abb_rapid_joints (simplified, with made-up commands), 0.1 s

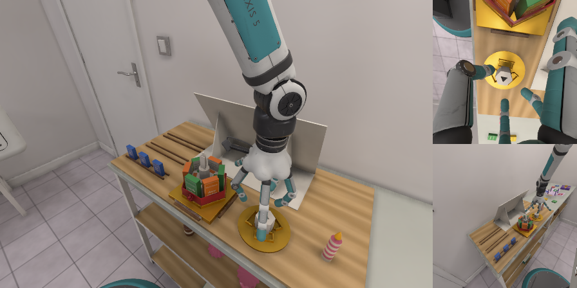R joints 45 52 97 1 31 7, 442 -383 126, 0 1 -100, 61 -79 -1, 67, tips 0 -43 146, 112 -36 130, 24 33 146, -24 33 146, -110 -36 132. Torso joints 874. Base. Camera 107 -462 497, 71 44 -55, 52 -86 -2
MoveAbsJ [45.2,52.1,97.5,0.7,30.7,6.8], v10, fine, tool0;
g_MoveTo 67.2;
Set_thumb [0.0,-42.6,146.2];
Set_index [111.7,-36.3,130.3];
Set_middle [24.2,33.4,146.4];
Set_ring [-24.0,33.2,145.9];
Set_little [-109.7,-35.8,132.1];
Set_torso [874.1];
Set_base [0.0,0.0,0.0];

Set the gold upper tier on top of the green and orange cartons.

MoveAbsJ [46.3,56.0,94.1,0.2,29.9,-4.6], v200, fine, tool0;
g_MoveTo 71.3;
Set_thumb [0.0,-43.6,146.6];
Set_index [112.6,-36.3,128.5];
Set_middle [26.0,35.6,146.3];
Set_ring [-25.9,35.9,146.3];
Set_little [-113.3,-36.4,128.6];
Set_base [0.2,0.0,0.0];
